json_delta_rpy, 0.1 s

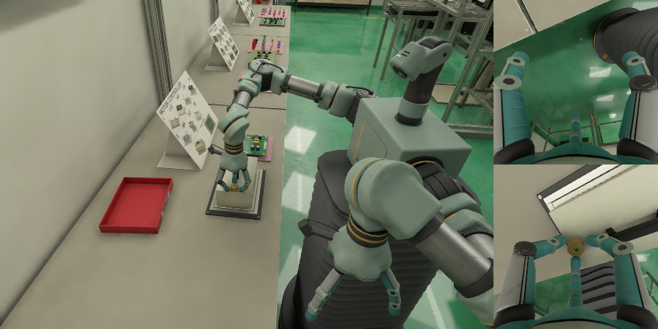R 479 -120 109, 0 0 -100, -91 -42 0, 38, tips 0 -27 146, 24 13 147, -24 13 147. L 299 397 311, 0 0 -100, 0 -100 0, 142, tips 0 82 147, 71 -41 147, -71 -41 147. Base. Camera 504 694 823, -7 -79 -61, -100 7 1

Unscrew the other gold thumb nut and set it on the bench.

{"right": {"position": {"x": 0.1, "y": 0.3, "z": 0.1}, "rotation": {"roll": -0.1, "pitch": 0.0, "yaw": -11.8}}}
